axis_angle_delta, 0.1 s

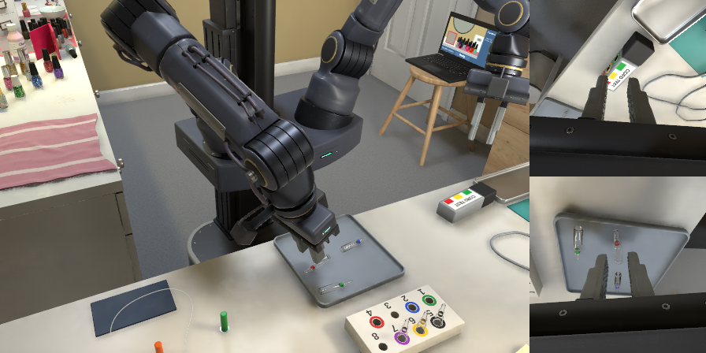R 518 -262 57, -5 34 -94, -99 -14 0, 22. L 504 164 132, 16 -31 -94, 88 47 0, 22. Camera 911 -607 558, -69 45 -57, 54 84 1

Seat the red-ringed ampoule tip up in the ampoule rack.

right position: 0.0 0.5 -1.3
left position: 0.0 0.0 0.0
